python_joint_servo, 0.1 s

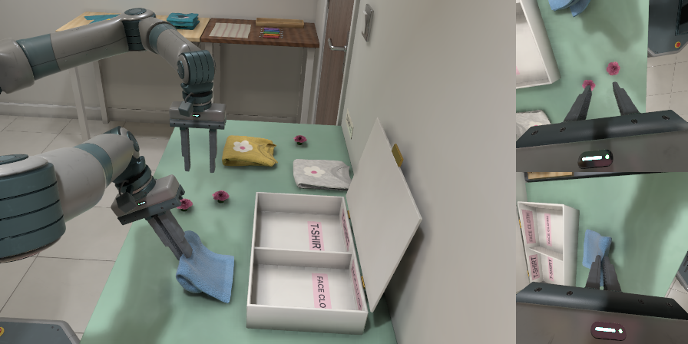R joints 105 18 -110 117 -110 75 14, 593 -22 84, 43 0 -90, -90 1 -43, 7. L joints 99 46 -96 106 96 -89 -31, 590 254 122, 0 0 -100, -100 1 0, 52. Torso joints 600. Base. Camera 747 -707 723, -1 84 -54, 100 3 4
right.servo_j([1.833, 0.308, -1.925, 2.042, -1.927, 1.301, 0.253])
right.gripper.move(0.007)
left.servo_j([1.735, 0.806, -1.671, 1.851, 1.682, -1.556, -0.542])
left.gripper.move(0.052)
torso.move(0.600)
base.move(0.000, 0.000, 0.000)

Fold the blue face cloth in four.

right.servo_j([1.816, 0.286, -1.962, 2.140, -2.050, 1.343, 0.400])
right.gripper.move(0.005)
left.servo_j([1.736, 0.806, -1.671, 1.851, 1.682, -1.557, -0.542])
